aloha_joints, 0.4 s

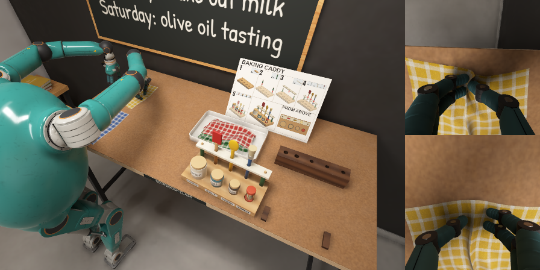R joints 106 15 -76 40 87 -83 -135, 610 32 18, 1 0 -100, -100 -4 -1, 26, tips 0 -16 146, 12 30 147, -12 25 147. L joints 95 53 -75 70 -91 81 39, 610 227 16, 1 0 -100, 100 3 1, 0, tips 0 1 144, 12 -13 145, -12 -15 146. Torso joints 419. Base. Camera -196 -829 828, 61 35 -71, 50 -87 0
[1.664, 0.929, -1.302, 1.227, -1.594, 1.415, 0.688, 0.00, 0.000, 0.001, 0.144, 0.012, -0.013, 0.145, -0.012, -0.015, 0.146, 1.857, 0.256, -1.330, 0.695, 1.518, -1.455, -2.351, 0.21, 0.000, -0.016, 0.146, 0.012, 0.030, 0.147, -0.012, 0.025, 0.147, 0.419, 0.000, 0.000, 0.000]

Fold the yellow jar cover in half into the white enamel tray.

[1.660, 0.928, -1.305, 1.224, -1.598, 1.408, 0.688, 0.00, 0.000, -0.022, 0.127, 0.012, 0.008, 0.136, -0.012, 0.007, 0.136, 1.852, 0.252, -1.333, 0.690, 1.517, -1.452, -2.354, 0.00, 0.000, 0.013, 0.131, 0.012, 0.002, 0.139, -0.012, -0.002, 0.138, 0.419, 0.000, 0.000, 0.000]
